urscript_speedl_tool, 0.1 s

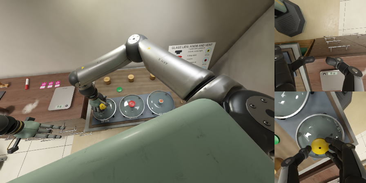R -255 627 249, -1 100 0, -39 -1 -92, 47, tips 0 -34 145, 23 22 146, 0 31 147, -23 21 147. L -533 579 69, 0 100 0, -100 0 4, 27, tips 0 23 129, 23 -102 130, 0 -21 130, -23 -103 129. Base. Camera 736, 0 86 51, 100 0 0

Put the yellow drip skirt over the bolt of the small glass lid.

speedl(in_tool([0.011, 0.003, 0.038, 0.00, 0.00, 0.00]), a=5) # right
rq_move(189) # right
set_thumb([0.000, 0.000, 0.000]) # right
set_index([0.000, 0.000, 0.000]) # right
set_middle([0.000, 0.000, 0.000]) # right
set_ring([0.000, 0.000, 0.000]) # right
speedl(in_tool([0.000, 0.000, 0.000, 0.00, 0.00, 0.00]), a=5) # left
rq_move(201) # left
set_thumb([0.000, 0.000, 0.000]) # left
set_index([0.000, 0.000, 0.000]) # left
set_middle([0.000, 0.000, 0.000]) # left
set_ring([0.000, 0.000, 0.000]) # left
set_base([0.000, 0.000, 0.00])
